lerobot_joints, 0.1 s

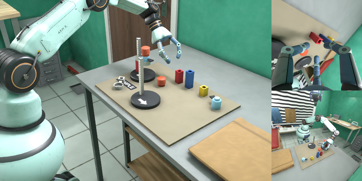R joints -4 49 57 -40 76 122, 611 -113 113, -8 -62 -78, -22 -75 62, 45, tips 0 -31 147, 27 15 147, -27 15 147. Torso joints 227. Base. Camera -312 -801 639, 61 61 -52, 69 -72 -3
{"j1.pos": -3.8, "j2.pos": 49.4, "j3.pos": 57.2, "j4.pos": -40.1, "j5.pos": 76.4, "j6.pos": 122.3, "grip.pos": 32, "thumb_x.pos": 0.0, "thumb_y.pos": -30.6, "thumb_z.pos": 146.9, "index_x.pos": 26.5, "index_y.pos": 15.2, "index_z.pos": 146.5, "middle_x.pos": -26.6, "middle_y.pos": 15.1, "middle_z.pos": 146.5, "t1.pos": 226.5, "forward.pos": 0.0, "left.pos": 0.0, "turn_left.pos": 0.0}

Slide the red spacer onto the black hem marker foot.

{"j1.pos": -3.9, "j2.pos": 51.6, "j3.pos": 56.8, "j4.pos": -42.4, "j5.pos": 75.3, "j6.pos": 125.9, "grip.pos": 32, "thumb_x.pos": 0.0, "thumb_y.pos": -30.7, "thumb_z.pos": 146.9, "index_x.pos": 26.9, "index_y.pos": 15.0, "index_z.pos": 146.6, "middle_x.pos": -27.0, "middle_y.pos": 15.2, "middle_z.pos": 146.6, "t1.pos": 226.5, "forward.pos": 0.0, "left.pos": -0.1, "turn_left.pos": 0.0}
